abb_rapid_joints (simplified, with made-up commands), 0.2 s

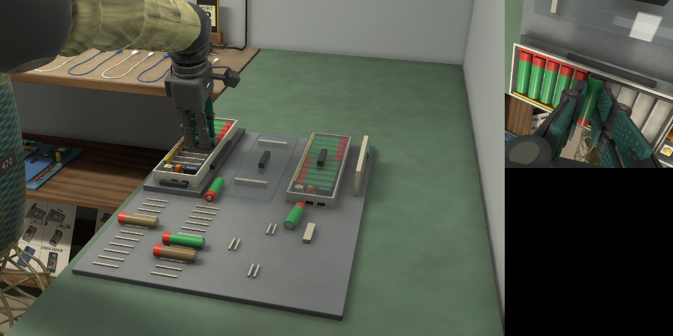R joints 121 18 76 119 -66 -58 -86, 512 176 61, -1 27 -96, 0 -96 -27, 18. Torso joints 458. Camera 879 -876 541, -22 87 -44, 97 25 1
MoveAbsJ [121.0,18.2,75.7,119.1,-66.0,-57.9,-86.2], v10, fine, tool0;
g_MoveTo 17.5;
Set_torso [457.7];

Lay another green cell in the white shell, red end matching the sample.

MoveAbsJ [120.9,18.1,75.4,119.2,-66.3,-57.6,-86.1], v20, fine, tool0;
g_MoveTo 11.7;
